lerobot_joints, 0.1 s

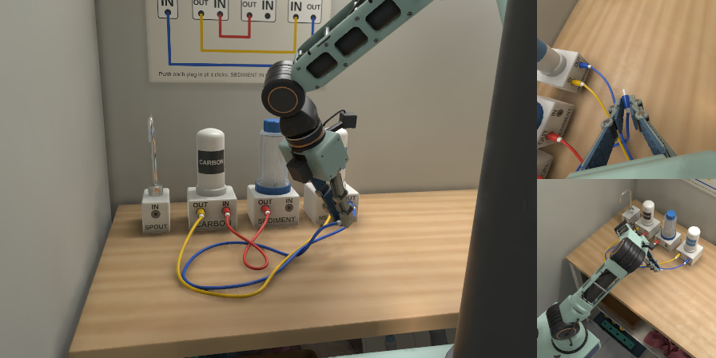R joints 28 45 54 109 -80 68 128, 557 -26 88, 26 -47 -84, -87 -49 0, 14. Torso joints 332. Camera -205 260 382, 94 -18 -27, -18 -98 2
{"j1.pos": 27.6, "j2.pos": 45.2, "j3.pos": 53.7, "j4.pos": 109.3, "j5.pos": -80.1, "j6.pos": 67.8, "j7.pos": 128.5, "grip.pos": 10, "t1.pos": 332.4}

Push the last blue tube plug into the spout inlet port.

{"j1.pos": 22.6, "j2.pos": 46.4, "j3.pos": 55.5, "j4.pos": 109.2, "j5.pos": -82.8, "j6.pos": 66.9, "j7.pos": 125.3, "grip.pos": 0, "t1.pos": 332.6}
